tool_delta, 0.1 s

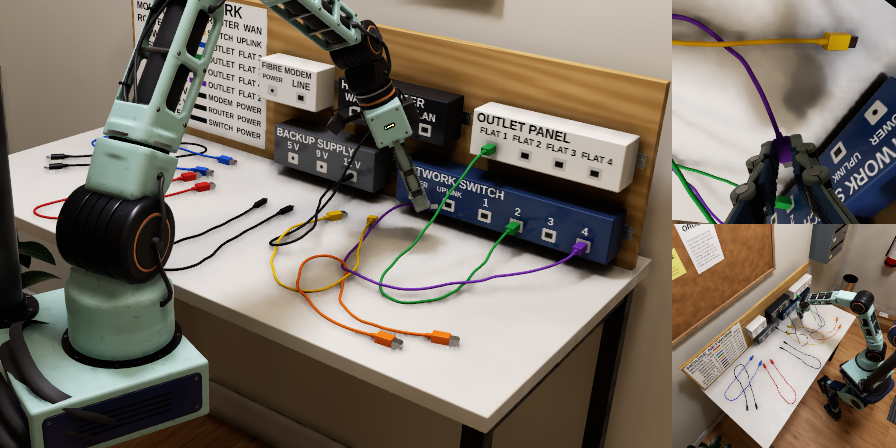R 162 602 1478, 42 91 5, -9 -1 100, 15. Base. Camera 1492, 2 41 91, 100 -4 0

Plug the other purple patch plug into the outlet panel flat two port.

R476495456497500493485 B500500500
